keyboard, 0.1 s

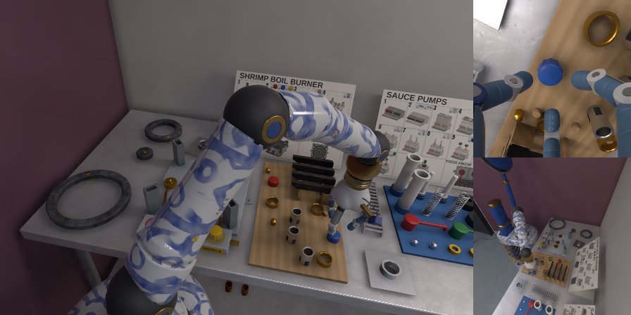R 307 620 516, 0 100 0, -98 0 22, 45, tips 0 -31 147, 27 15 147, -27 15 147. Base. Camera 701, 4 62 78, 100 -6 0

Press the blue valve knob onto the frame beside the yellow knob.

> f5 w1 x1
